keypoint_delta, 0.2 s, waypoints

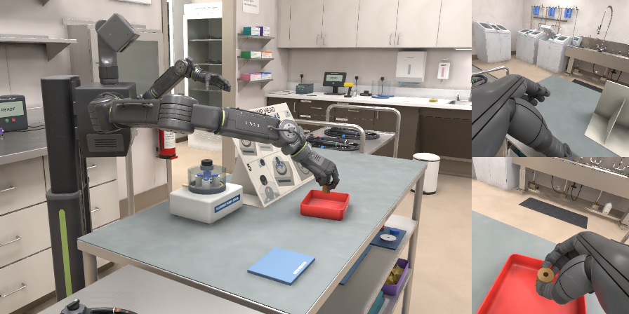R 264 363 1181, 25 89 39, 85 0 -53, 15, tips 12 25 104, 20 53 105, 5 52 106, -8 36 47, -18 35 43. L -74 146 1837, 36 61 -71, -93 14 -35, 81, tips 13 10 103, 18 -89 104, 3 -89 105, -11 -90 102, -24 -88 86. Base. Camera 1345, 0 24 97, 100 -1 0

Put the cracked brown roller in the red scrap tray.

R500510499513499493488500508t500512496i499494498m500494498r500500500l500500500 L500500500 B500500500
